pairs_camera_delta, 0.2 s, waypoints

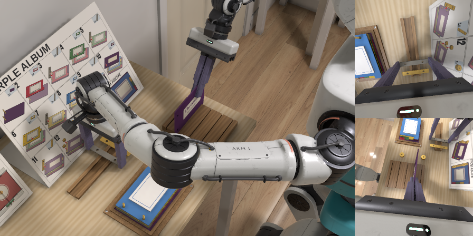R 54 -72 1350, -28 87 41, -84 -43 34, 3. L -192 95 1304, 0 63 77, -84 -42 35, 99. Base. Camera 1915, 0 -63 -77

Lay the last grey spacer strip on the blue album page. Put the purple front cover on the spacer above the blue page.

R: position x=+0 y=-20 z=-24 rotation rx=+0.1 ry=+0.0 rz=+0.1 grip=-2 | L: position x=+6 y=-2 z=-20 grip=-9 | base forward=+0 left=+0 turn_left=+0.0
